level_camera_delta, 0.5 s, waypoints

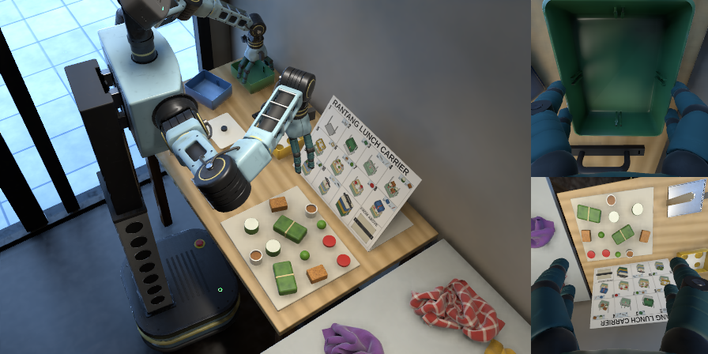R 73 1076 959, 0 100 0, -41 0 91, 112, tips 19 -66 131, 19 66 131, -19 66 131, -19 -66 131. L -37 1459 1706, 0 100 0, 82 0 57, 112, tips 19 65 130, 19 -67 130, -19 -67 130, -19 65 130. Base. Camera 2312, 0 78 63, 100 0 0

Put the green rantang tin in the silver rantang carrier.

R501500500 L491434460500479500490t500485504i500526506m500526506r500477505 B500500500
